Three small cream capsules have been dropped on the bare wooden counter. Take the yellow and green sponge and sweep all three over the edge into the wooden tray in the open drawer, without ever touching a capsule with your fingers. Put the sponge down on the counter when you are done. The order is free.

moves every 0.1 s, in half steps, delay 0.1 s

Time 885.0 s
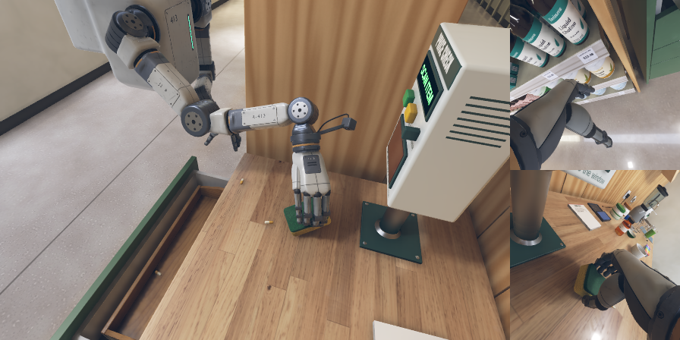C543 R535627351504599490509490401063t515508624i521587625m504585625r487584622l473586610e467597402 L468672467476597504403476496096t515512623i521394624m504394625r487393622l472396602e449624532

R508516503507496490500t500493500i499509500m500512500r500508500l500506498
R502508504514490483500t500497500i500504500m500504500l500503499
R496504502517488479500i500501500m500500501e466524485
R496504502517490479500i500498500m500497500
R498502501509494487500
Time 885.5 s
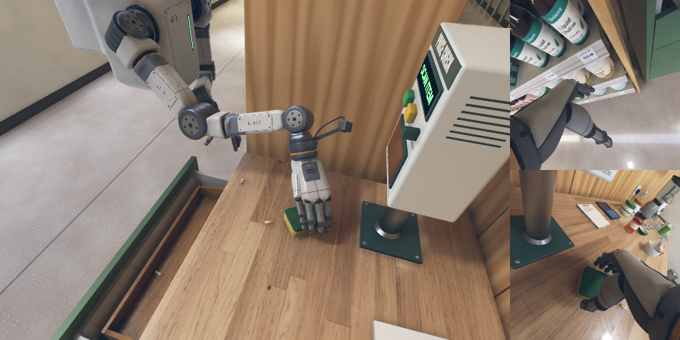C543 R537630352514599499514497401080t515500624i521595625m504596625r487594622l473593608e463600401 L468672467476597504403476496096t515512623i521394624m504394625r487393622l472396602e449624532

R501500502503498497500l500501500
hold
Rl500501500
R499502498500498500500t500501500i500498500m500499500r500499500
R497504499500494500500i500499500
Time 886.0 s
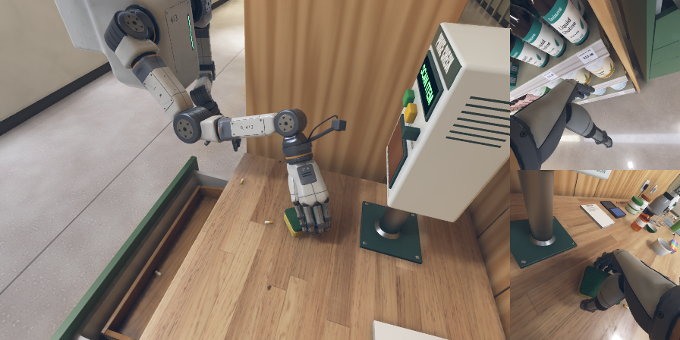C543 R537630352520598503516500401079t515500624i521594625m504593625r487594622l473594607e461602400 L468672467476597504403476496096t515512623i521394624m504394625r487393622l472396602e449624532

R494504501500488500500i500499500r500497500l500498501
R494504501500484500500t500505500i500496500m500498500
R493506499500486500500t500502500i500498500m500498500
R496504500500492500500t500506500i500496500m500498500
Rt500499500i500501500
